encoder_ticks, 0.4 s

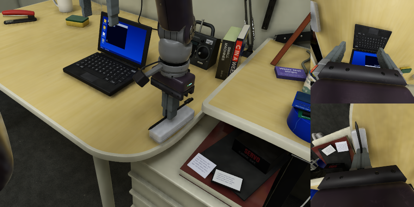R joints -12 72 19 64 0 25 19, 505 -92 62, -1 0 -100, 11 99 0, 5. L joints -1 52 10 78 0 40 1, 544 180 235, 0 0 -100, 0 100 0, 94. Torso joints 741. Camera 84 -355 482, 63 46 -62, 61 -79 2
1908,2862,2266,2779,2049,2335,2261,5,2035,2641,2160,2940,2048,2499,2061,94,741

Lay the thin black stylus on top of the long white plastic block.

1909,2888,2262,2759,2049,2333,2260,1,2035,2641,2160,2939,2048,2500,2061,94,741
